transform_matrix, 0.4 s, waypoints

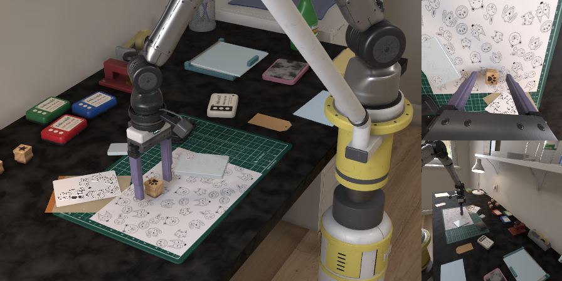R 308 329 29, 0 0 -100, 14 99 0, 68. Camera -397 1226 814, 46 -72 -52, -85 -52 -3
matrix: -0.990 0.138 0.002 0.308 0.138 0.990 -0.001 0.329 -0.002 0.000 -1.000 0.029; gripper: 0.068

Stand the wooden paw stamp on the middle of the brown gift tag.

matrix: -0.990 0.138 0.003 0.308 0.138 0.990 0.002 0.330 -0.003 0.003 -1.000 0.030; gripper: 0.028
